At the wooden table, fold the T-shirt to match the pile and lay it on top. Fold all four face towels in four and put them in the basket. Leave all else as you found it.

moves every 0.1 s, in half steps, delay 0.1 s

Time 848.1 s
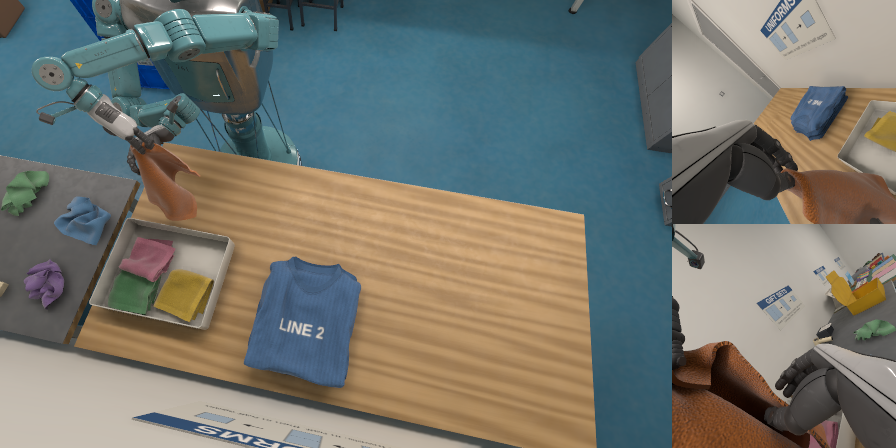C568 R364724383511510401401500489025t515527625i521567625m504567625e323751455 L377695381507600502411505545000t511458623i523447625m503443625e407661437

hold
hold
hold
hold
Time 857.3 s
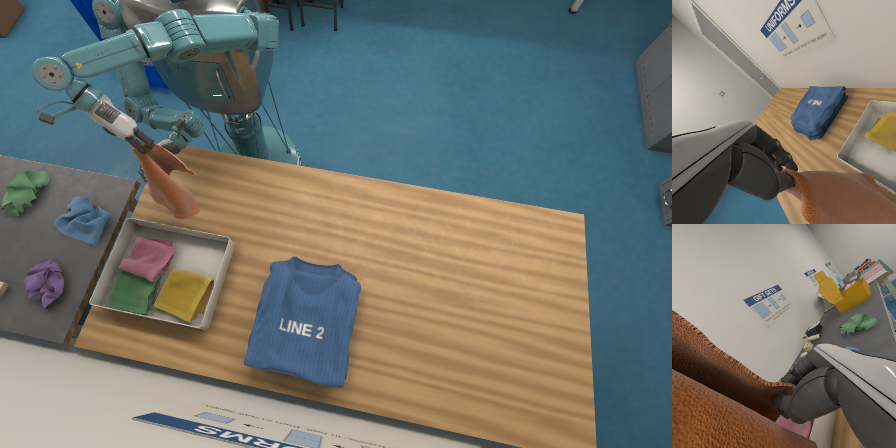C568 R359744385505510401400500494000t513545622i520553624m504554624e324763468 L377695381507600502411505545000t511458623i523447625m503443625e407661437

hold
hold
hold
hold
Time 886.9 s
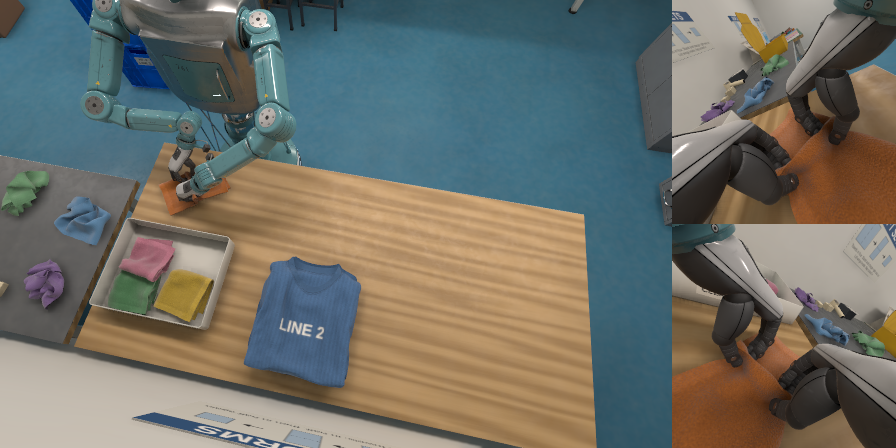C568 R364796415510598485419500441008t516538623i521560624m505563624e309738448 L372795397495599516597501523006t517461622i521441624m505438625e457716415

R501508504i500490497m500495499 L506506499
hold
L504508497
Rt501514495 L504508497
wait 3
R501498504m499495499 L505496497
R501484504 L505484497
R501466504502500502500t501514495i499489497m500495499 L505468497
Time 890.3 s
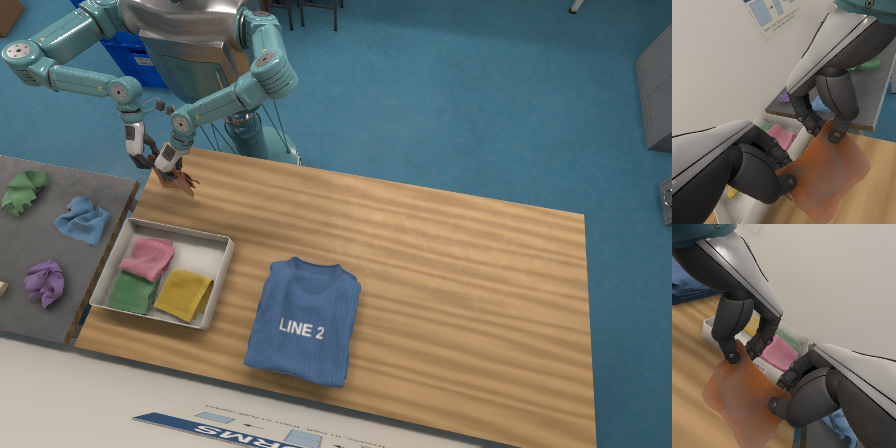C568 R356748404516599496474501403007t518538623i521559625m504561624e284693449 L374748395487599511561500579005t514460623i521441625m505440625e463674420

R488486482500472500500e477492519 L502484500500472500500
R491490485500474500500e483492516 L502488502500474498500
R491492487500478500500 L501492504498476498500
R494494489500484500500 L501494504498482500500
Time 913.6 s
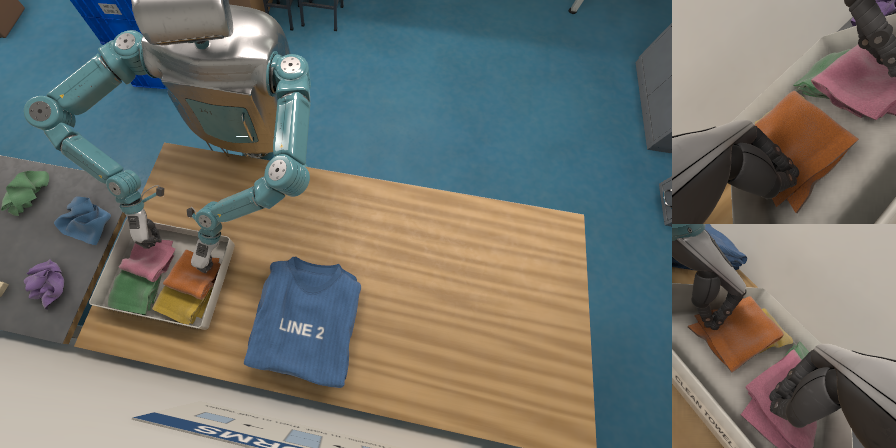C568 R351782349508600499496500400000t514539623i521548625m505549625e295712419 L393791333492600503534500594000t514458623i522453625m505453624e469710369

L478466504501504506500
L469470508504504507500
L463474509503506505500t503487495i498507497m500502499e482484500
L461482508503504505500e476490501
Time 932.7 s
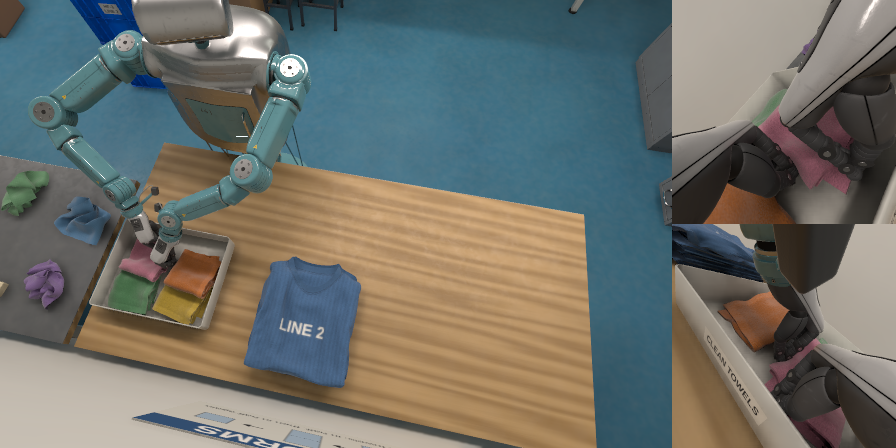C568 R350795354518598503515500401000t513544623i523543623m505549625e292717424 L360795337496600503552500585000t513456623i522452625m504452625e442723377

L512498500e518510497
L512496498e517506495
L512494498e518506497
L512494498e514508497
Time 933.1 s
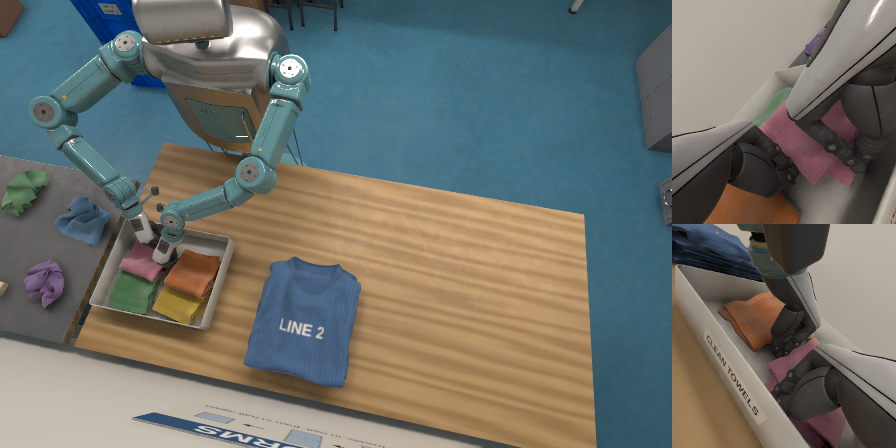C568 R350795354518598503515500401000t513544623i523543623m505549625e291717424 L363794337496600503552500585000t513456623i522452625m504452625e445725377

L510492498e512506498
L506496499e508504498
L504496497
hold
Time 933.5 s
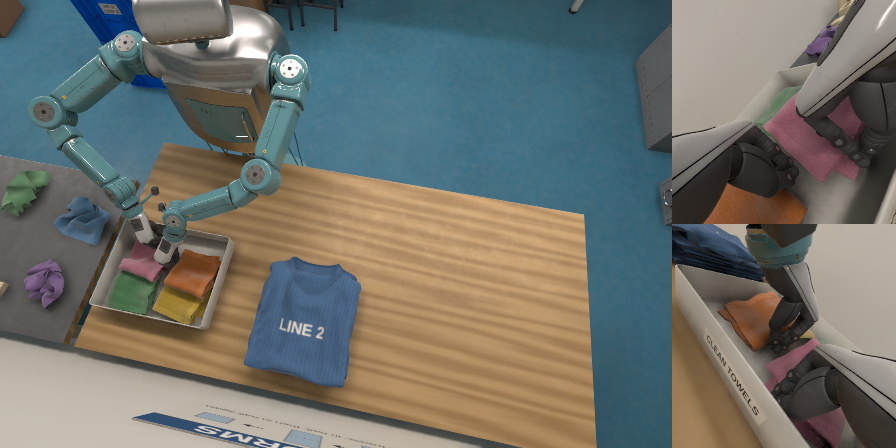C568 R350795354518598503515500401000t513544623i523543623m505549625e292717424 L365792337496600503552500586000t513456623i522452625m504452625e448726376

hold
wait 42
L500496500500500502500
L498490500501502504500
L496486499503504504500
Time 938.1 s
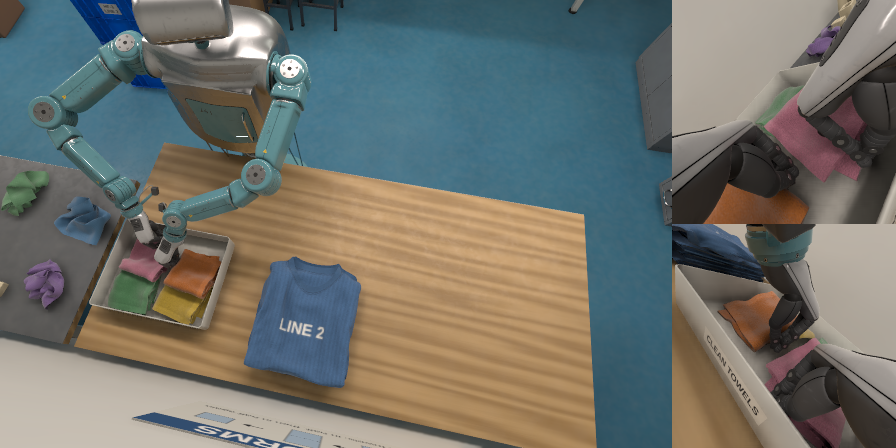C568 R350795354518598503515500401000t513544623i523543623m505549625e292717424 L365792336495600503552500585000t513456623i522452625m504452625e448726376

L494486499505506505500
L492492500504506507500
L490498500504504507500
L488502500503504505500
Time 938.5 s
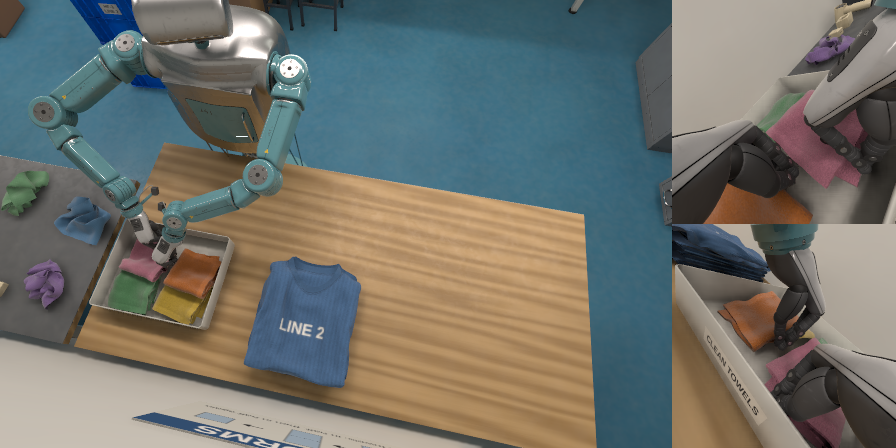C568 R350795354518598503515500401000t513544623i523543623m505549625e291717424 L363789336491599505555500584000t513456623i522452625m504452625e450725375

L486502503503504504500
L490504502503502504500
L492504502
Lt503489496i498507497m501503498
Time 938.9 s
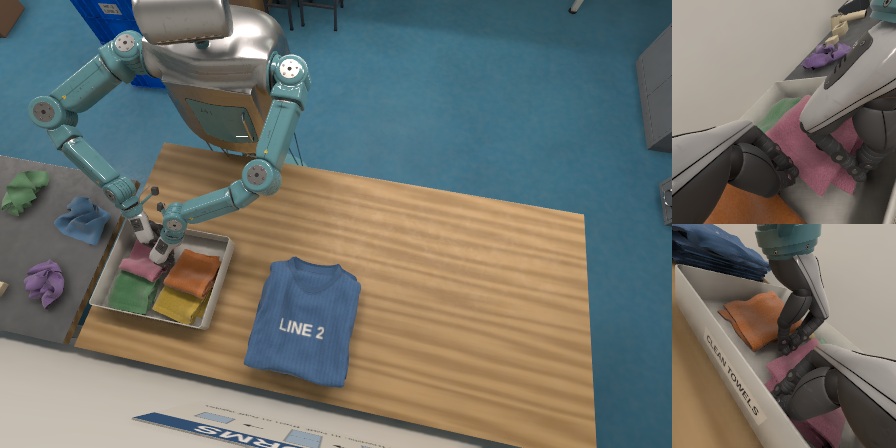C568 R350795354518598503515500401000t513544623i523543623m505549625e291717424 L361790337488599508557500582000t513456623i522452625m504452625e448726376

L498500500t502497499i499502499m500500499
Lt501501500i500499500m500499500
hold
hold
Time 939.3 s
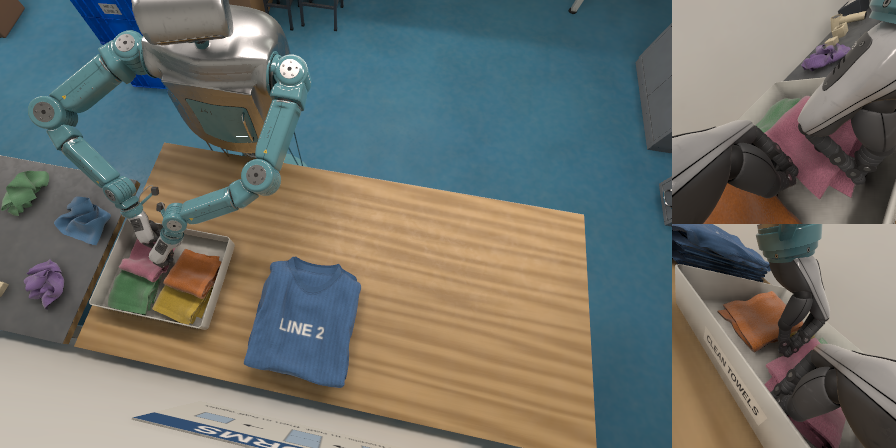C568 R350795354518598503515500401000t513544623i523543623m505549625e291717424 L360790337488599508557500582000t513457623i522450625m504450625e448726376

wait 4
L500502500
L500504500502502500500
L500508500
L500510498
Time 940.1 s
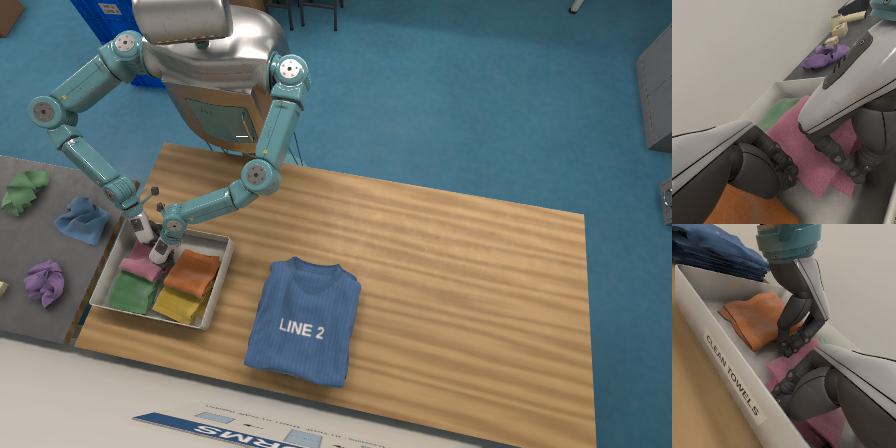C568 R350795354518598503515500401000t513544623i523543623m505549625e292717424 L360790337488599508557500582000t514458623i522450625m504450625e448726376

L500512500t501498499i499505498m500503499
L500512500t502491496i498510496m500505498
L500512500t503484493i497515494m501507497
L500512500t503483493
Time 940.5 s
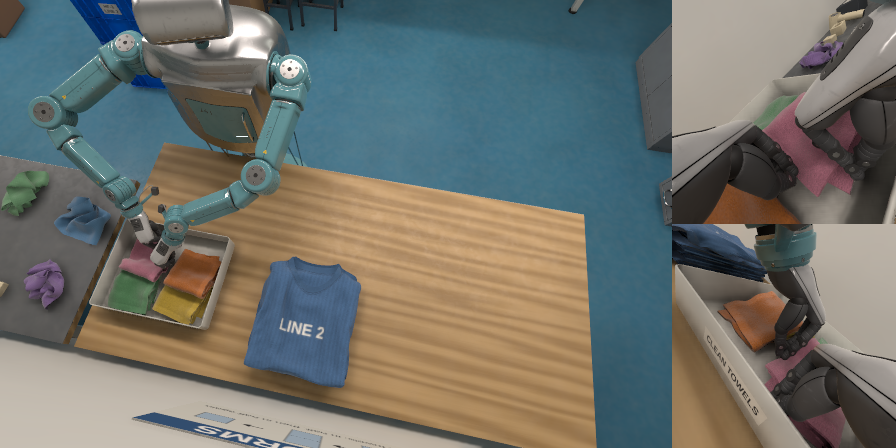C568 R350795354518598503515500401000t513544623i523543623m505549625e291717424 L360793337488599509558499582000t514458623i522451625m504451625e447727377

L500510500t504484494m501506497
L500508500t504484494
L500508500
hold
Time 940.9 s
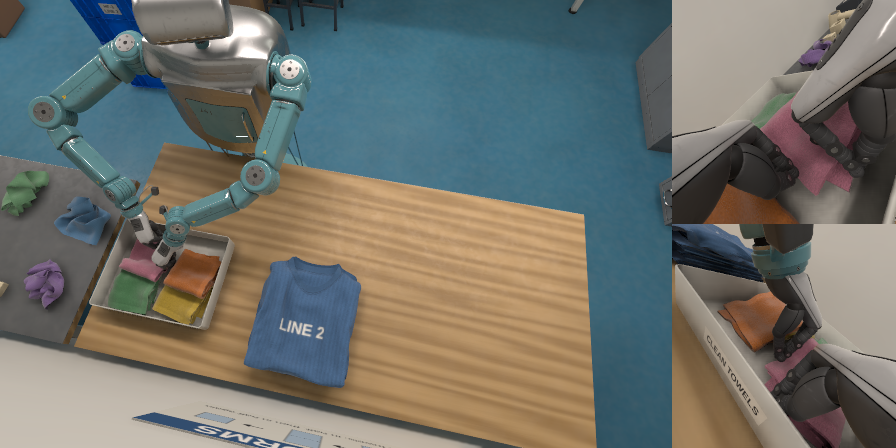C568 R350795354518598503515500401000t513544623i523543623m505549625e291717424 L360795337488599509558500582000t513456623i522454624m504452625e447728378

L500504500
R500500500 L500500500
hold
hold
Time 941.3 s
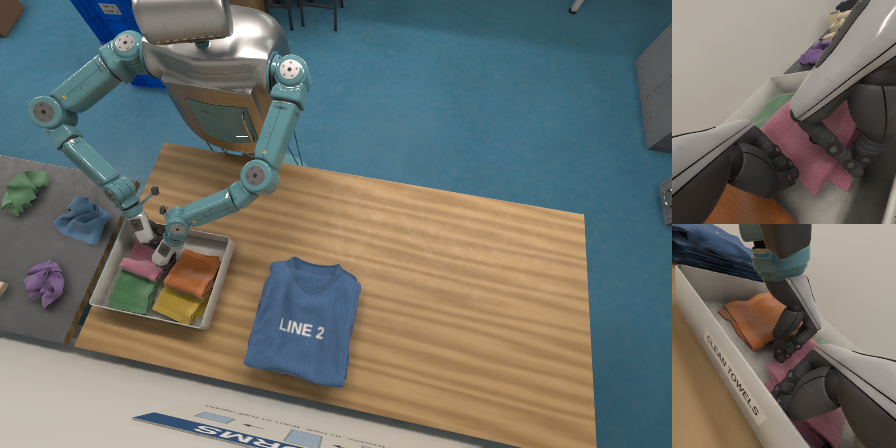C568 R350795354517598503515500401000t513544623i523543623m505549625e291717424 L360795337488599509558500582000t513456623i522454624m504452625e446729378

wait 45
R500502500
hold
R500504500
hold
L500502502
L499502504
L500502508
L500502512
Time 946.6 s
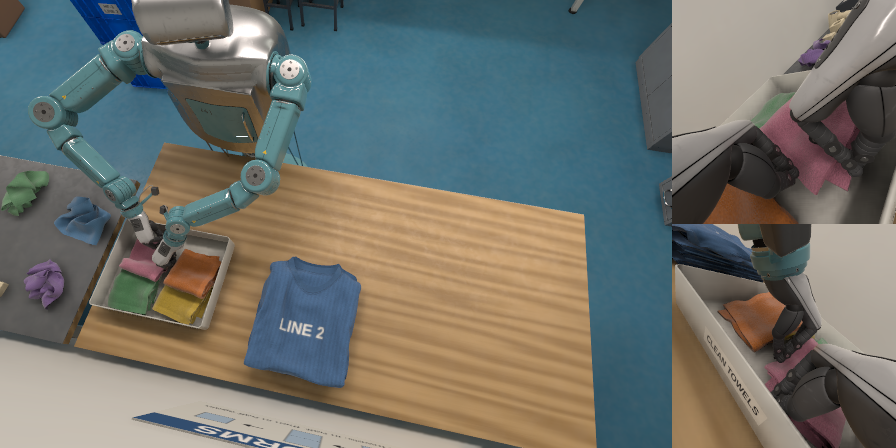C568 R350795354518598502515500401000t513544623i523543623m505549625e292717425 L360795337488599509557500582000t513456623i522454624m504452625e447729378

L500502512
L500500512
L501500514
L502502512
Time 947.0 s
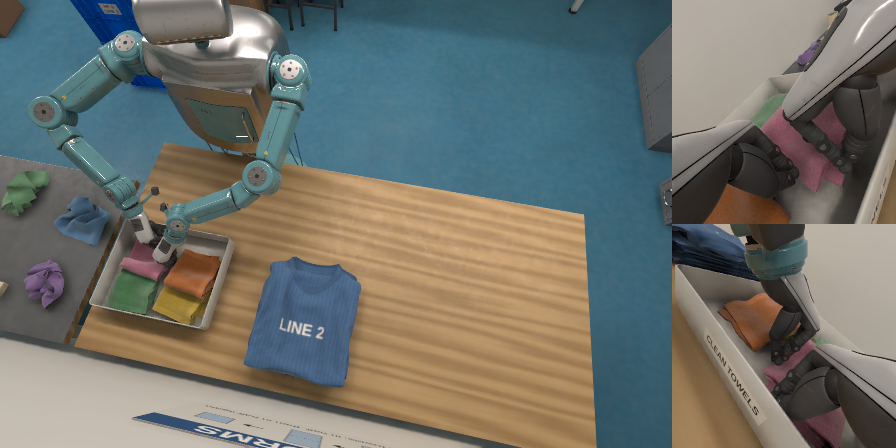C568 R350795354518598503515500401000t513544623i523543623m505549625e292717425 L360795340488599509558500582000t513456623i522454624m504452625e448729377

L500502510
L500500508
L499500506
hold
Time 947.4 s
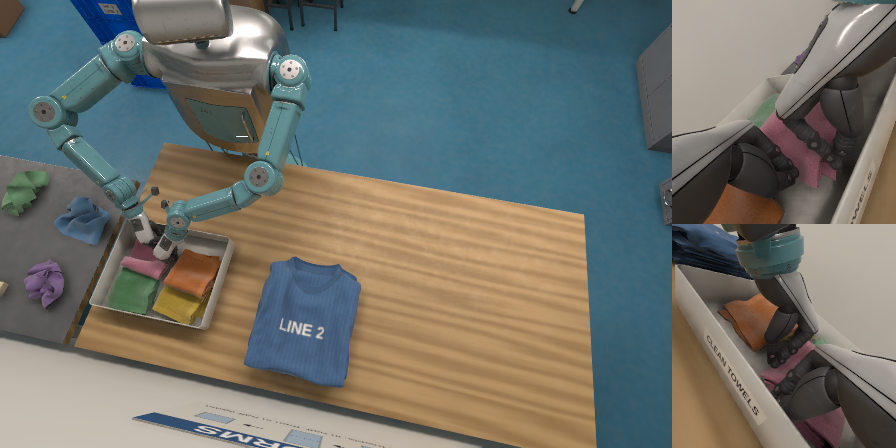C568 R350795354518598503515500401000t513544623i523543623m505549625e292717425 L361795342488599509558500582000t513456623i522454624m504452625e449729377

L500502500
hold
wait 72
R500496500
R500490500
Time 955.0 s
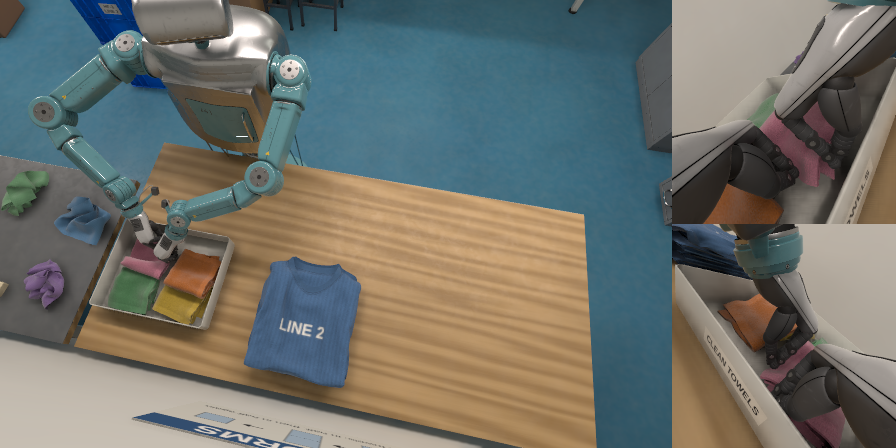C568 R350795354518598503515500401000t513544623i523543623m505549625e291717425 L361795342488599509558500582000t513456623i522454624m504452625e449730377

R500482500
R498474500t503514494i496494497m499494497 L500500500
R496470501t504515494 L500498500
R496470501t504516493i497493496m500494497 L500494500
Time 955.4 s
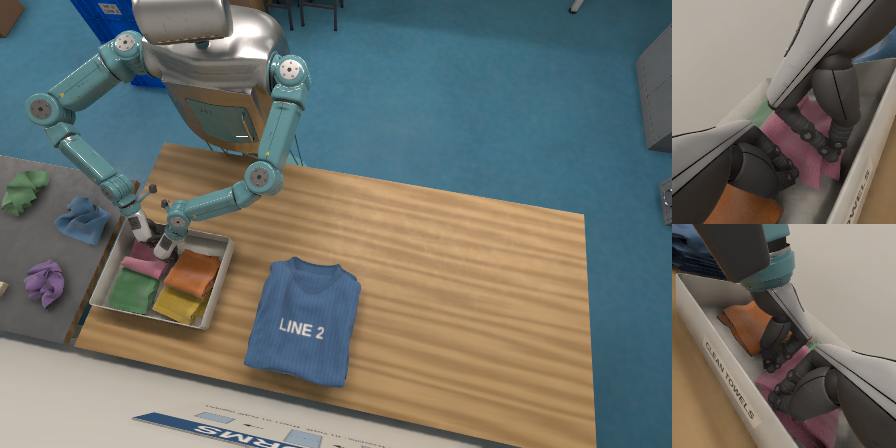C568 R350790354518598503515500401000t512544623i521544623m504549625e291716425 L361795342488599509558500582000t513456623i522454624m504452625e449730377

R495472503t505511496i500497498m501497498 L502482500
R493472504t505503499i501504501m501500499 L506468499500502502500t504487495i498510495m501505497
R491474504t504492501i501514503m500508500 L508464498500504500500t504486495
R493476505498500500500t504495501i500508501m500503500 L510468498500508498500t504485494
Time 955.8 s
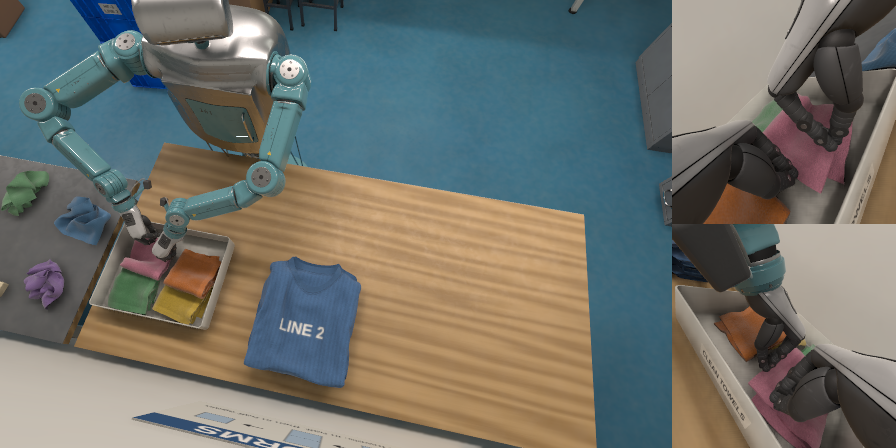C568 R348784355518598503515500401000t512544623i521548624m504551625e289712427 L361790342488599509558500581000t511457623i519453624m504451625e451728376

R491478506496500501500t503490502i500511501m500508500 L512474498497518496500t506488496i502507497m500503498
R491480506495500503500t501496501i500504500m500502500 L519478494495526497500t505495499i502498500m500499499
R491480506495500503500t500494500i500506500m500506500 L525480493493530497500t504507501i502485503m499490500
R491482506495502503500t500498500i500502500m500502500 L529484492495532497500t503504501i502492501m499495500
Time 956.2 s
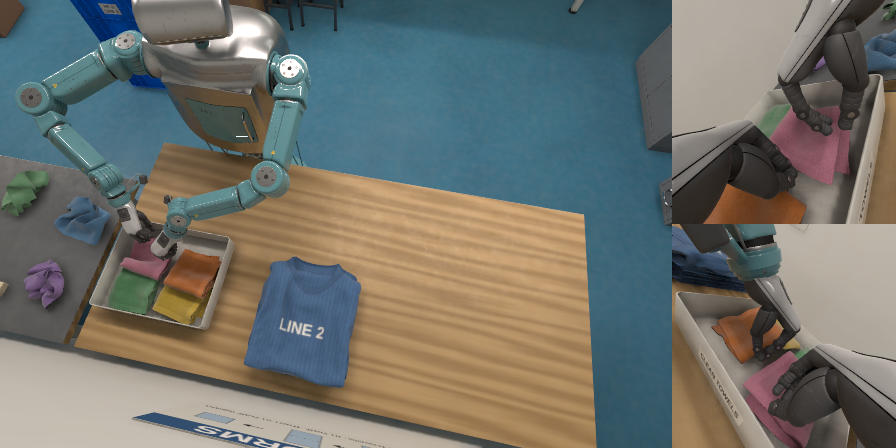C568 R346780356516599499515497401007t515536624i521558625m504558625e287710430 L365785341491599508569501572000t512457623i520451625m504449625e455724374

R491484506495502503500t500496500i500504500m500504500 L533486491495532495500t502510501i501489501m499491500
R493486507494500501500 L535486491495532495500t500503500i501497500m500497500e531478490
R493486505492500502500t500496500i500504500m500504500 L535490493495532495500t500508500i500493500m500493500e529480492
R495488505493500504500i500502500m500502500 L531494494495532495500t500502500i500498500m500498500
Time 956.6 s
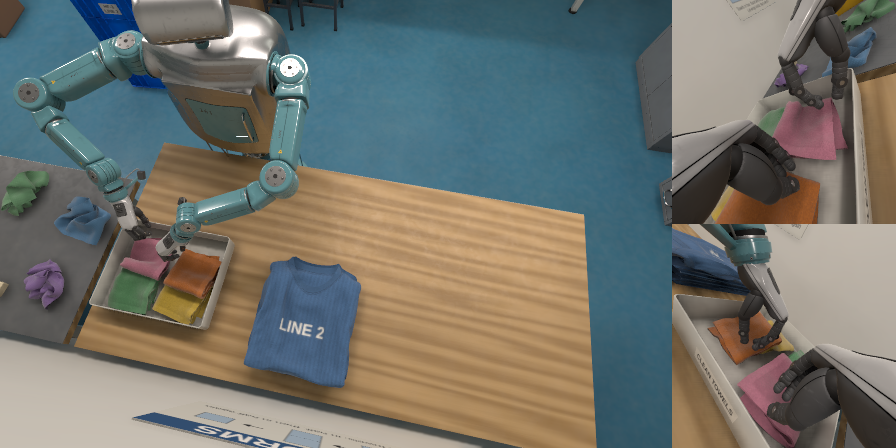C568 R345776357515599495515493401015t515532624i521562625m504562625e285709433 L372782339496600505584501554009t514465624i522441626m504441625e462721372

R495492505t500497500i500503500m500503500 L527498495495532497500t501507500i499494499m500493500
R497494505498500500500 L525498493494532499500t501502500i500498500m500498500
R498494502496500501500t500498500i500502500m500502500 L524502495494534499500t501507500i500493500m501493500
R498494502t500498500i500502500m500502500 L524504497496532499500t500502500i500498500m500498500
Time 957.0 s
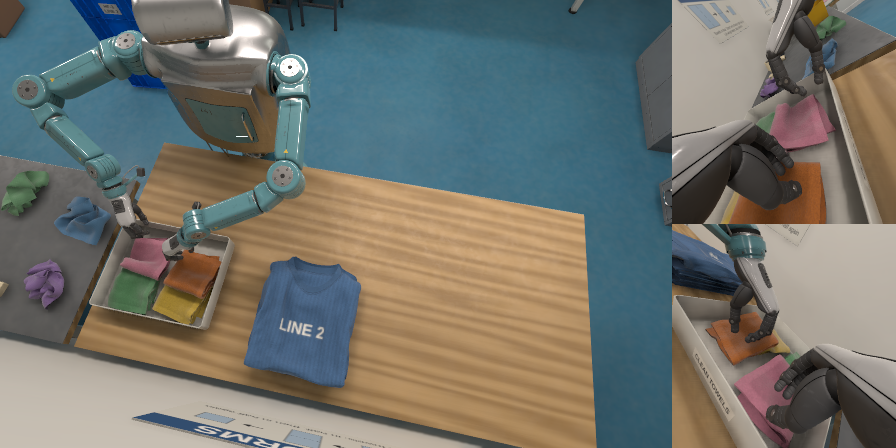C568 R344775358513599492515490402021t515529624i521565625m504565625e284709435 L378781338498600501595501532019t515470624i521436625m504436625e467719371

R496494503498502500500 L522504498496532499500t500507500i500493500m500493500
R496496503t501498500i500502500m500502500 L522504498496532499500t500502500i500498500m500498500
R499496504498500500500 L520506498496532499500t500507500i500493500m500493500
Rt500498500i500502500m500502500 L520508498494534499500t500502500i500498500m500498500
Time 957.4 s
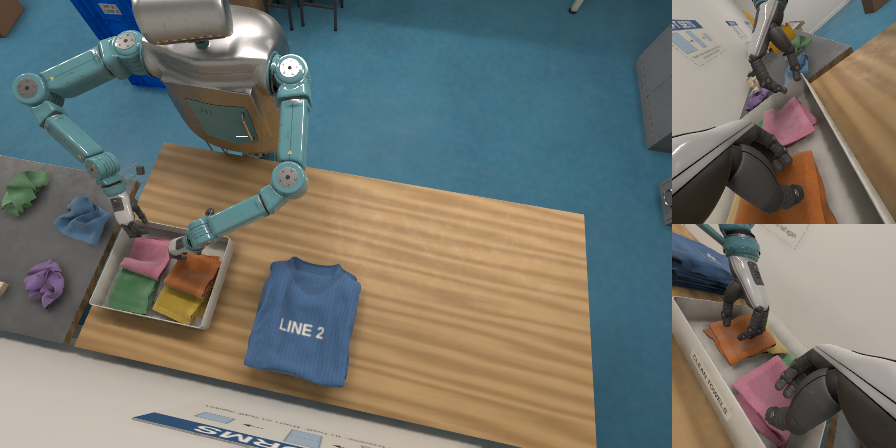C568 R343773358513599490514488402025t515527624i521567625m504567625e283709436 L383782338499600498600501509030t515475624i521431625m504430625e469722372

R498498502498500500500i500501500 L518510498494534501500t500507500i500493500m500493500
R498498502496500501500t500498500i500501500 L518512498496532501500t500502500i500498500m500499500
R500498502 L516514499496528499500t500507500i500493500m500494500
R500498502i500501500m500501500 L512512500496524499500t500502500i500499500m500499500
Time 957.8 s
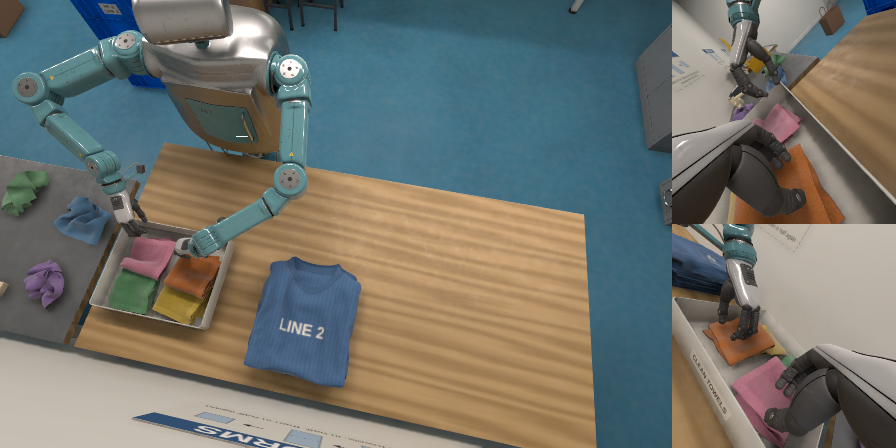C568 R343773359512598488514486402028t515525624i521568625m504568625e283709438 L387784337498600495599502485040t515480624i521425626m504425625e469725372

L510512500496520499500t500506500i500495500m500495500
R500500502498500500500 L506508499498514498500
L502504500
R498500500 L500500500500502500500
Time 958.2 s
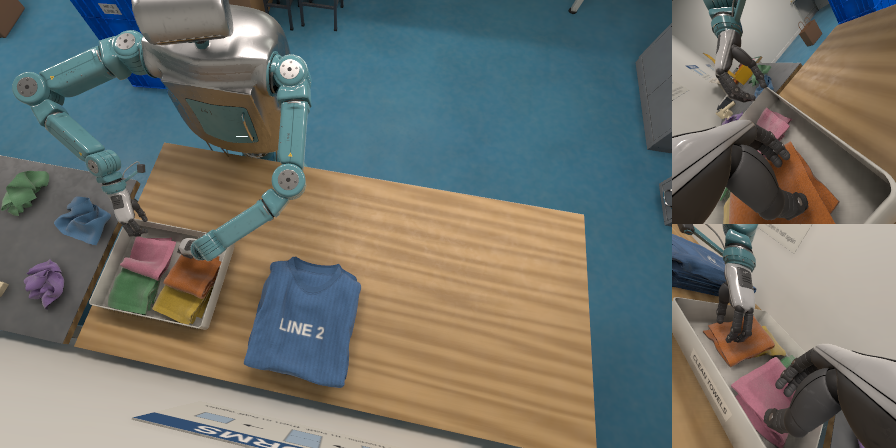C568 R343773359512598487514485402029t515525624i521569625m504569625e282710438 L388786337497600493596501473050t515486624i521421626m504421625e468726373

hold
hold
L500504500
L500510500
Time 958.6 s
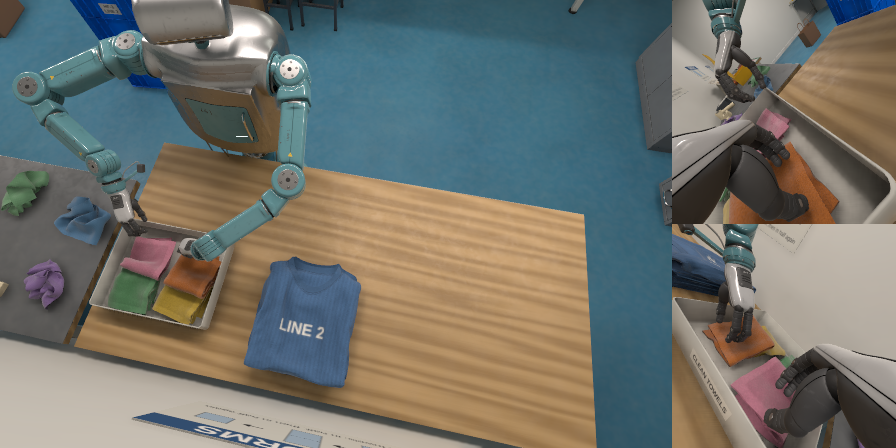C568 R343773359512598487514485402029t515525624i521569625m504569625e282710438 L388786337497600493596501472051t515487624i521420626m504420625e467726373

L498516502502500498500
L496518503504498497500
L496518501e488502500
L498516500502500500500e490500500
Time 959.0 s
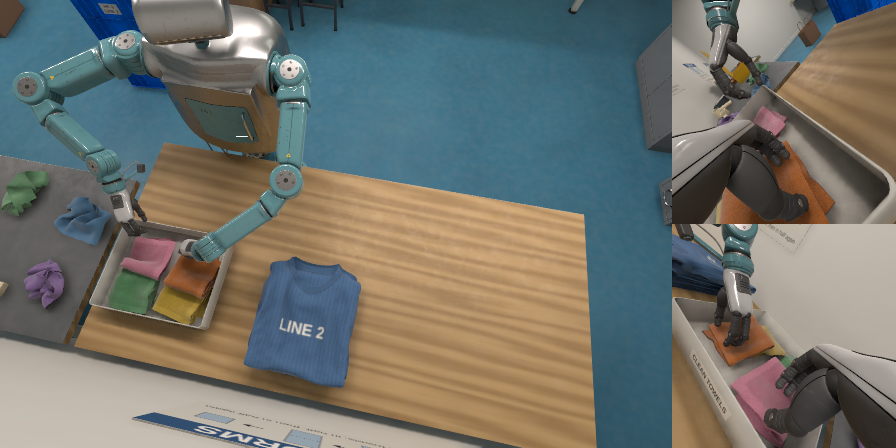C568 R343773359512598487514485402029t515525624i521569625m504569625e282710438 L388789337498600495596500473051t515487624i521420626m504420625e466727373

L498512500502500500500
L498508502
hold
L500502500
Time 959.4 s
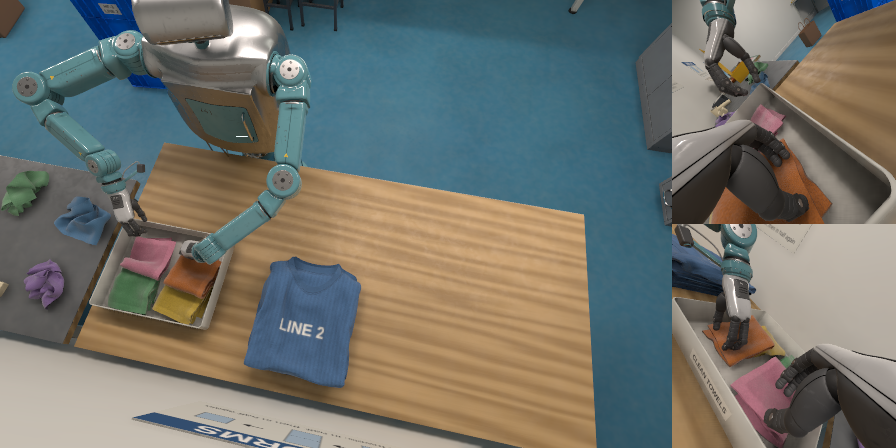C568 R343773359512598487514485402029t515525624i521569625m504569625e282710438 L387792338499600496596500473051t515487624i521420626m504420625e464728374

hold
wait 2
L500502500
L500506500
L500508500
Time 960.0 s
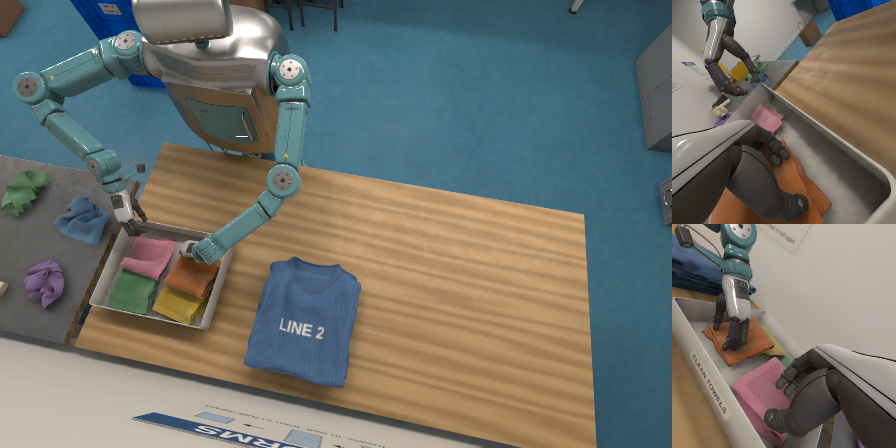C568 R343773359512598487514485402029t515525624i521569625m504569625e282710438 L388792338499600495596500473051t515487624i521420626m504420625e464728374

L500510500502500500500
L500510500
L500512500
L500514500m500499500
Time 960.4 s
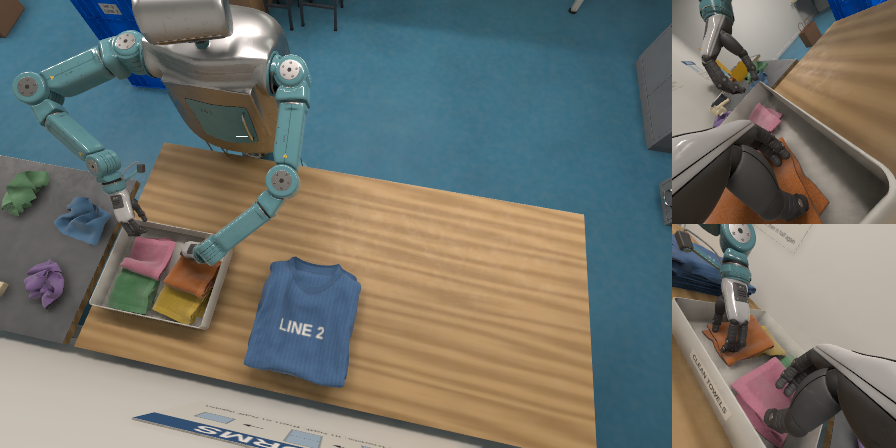C568 R343773359512598487514485402029t515525624i521569625m504569625e282710438 L387794338499600496596500473051t515487624i521420626m504420625e463729374

L500500500500500500500
hold
Lm501498501
Lt501500501
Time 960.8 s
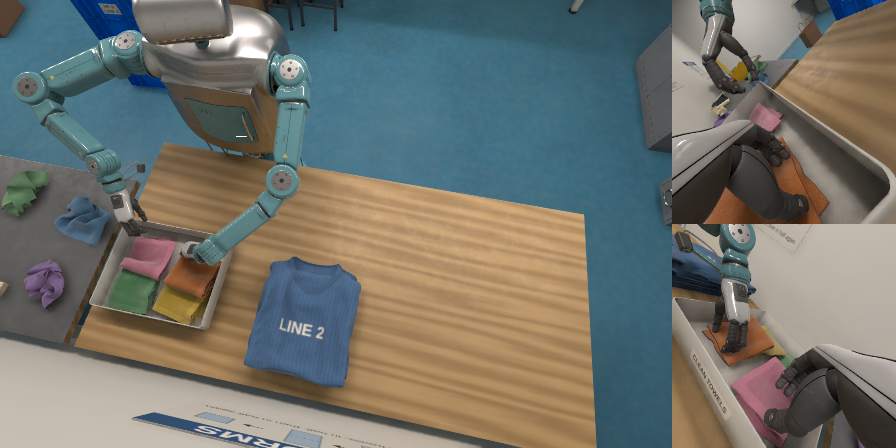C568 R343773359512598487514485402029t515525624i521569625m504569625e282710438 L387794338498600496596501473052t515487624i521420625m504420625e463729374

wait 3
L500504502
hold
L502506500t500500499
Lm500498501
L500506502t500501499
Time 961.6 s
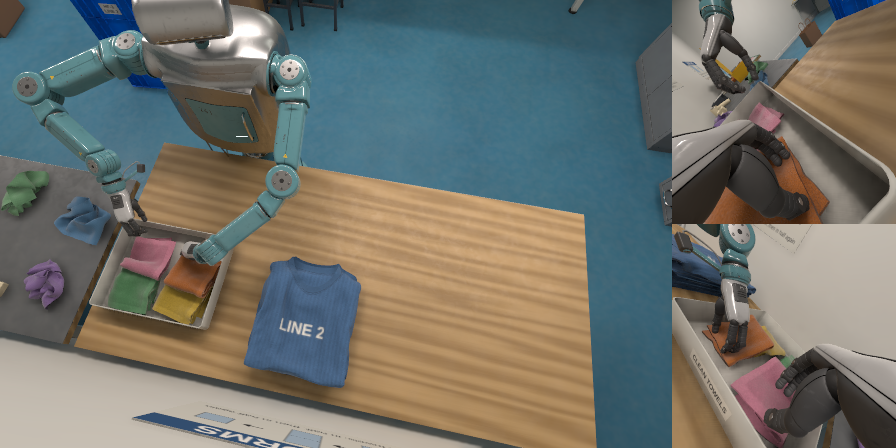C568 R343772359512598487514485402029t515525624i521569625m504569625e282710438 L387794337498600496596501474051t515486625i521420626m505420625e463729374

Lt500500499i500501500m499499501
L500508500t500496500i500503500m500501500
Lt501488499i499507499m500503499
Lt501481498i499512498m500506499
Lt501481497i499512498m500507499
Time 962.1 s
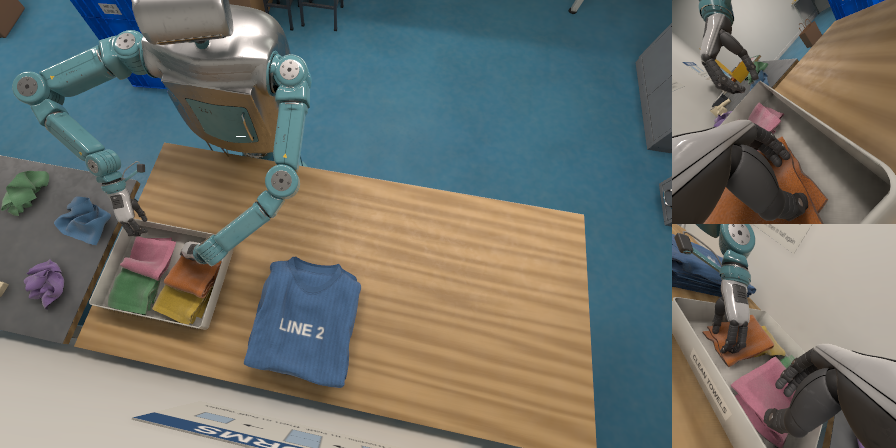C568 R343772359512598487514485402029t515525624i521569625m504569625e282710438 L387794338498600496596501473047t515483624i521422625m504421625e463729374

Lt501485497i500511498m500508499
Lt500493499i500506499m500506500
L502508502i500504500m500505501
Lt500501501i500501501
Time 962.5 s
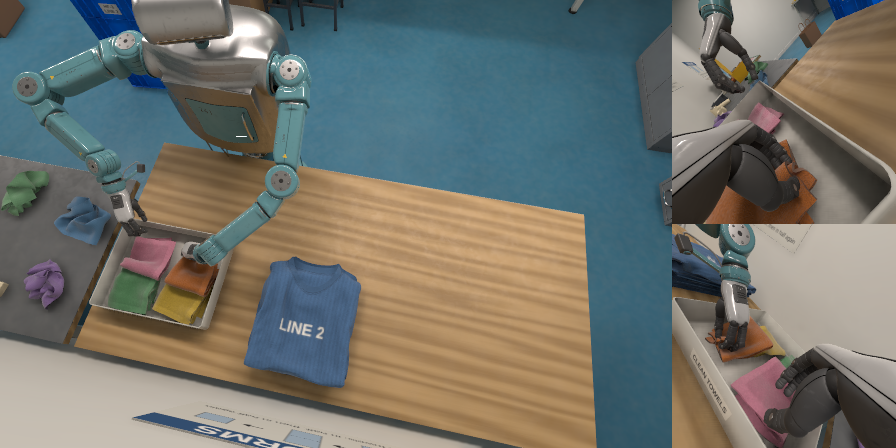C568 R343773359512598487514485402029t515525624i521569625m504569625e282710438 L387794337498600496596501473019t516466621i521434623m504429623e463730375

L504506499t500503501
L504508499t500504502i500499501
hold
L504508499t499506502i501497501m500498501
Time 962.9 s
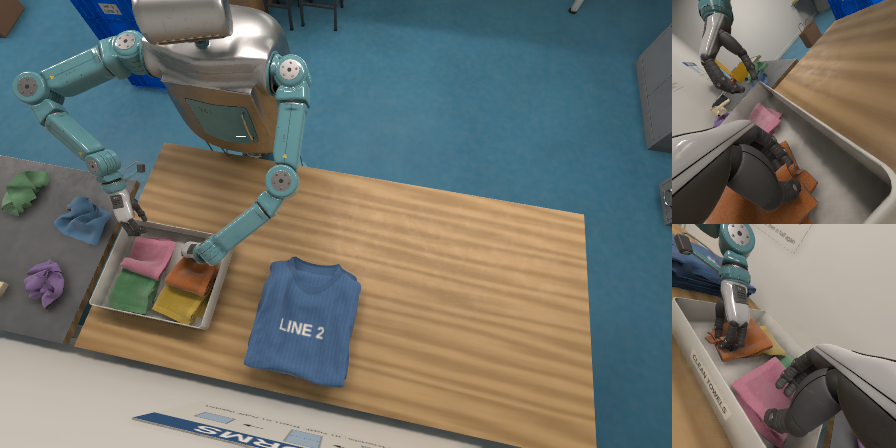C568 R343772359512598487514485402029t515525624i521569625m504569625e282710438 L387794338498600496596501473021t516469623i521435625m504431624e463730375

Lt500503501i501498501
Lt500497500i500501500m500500501
Lt501490497i500506498m500503500
Lt501483495i499511497m500505499
Lt501484495i500511497m500506499
Lt501488496
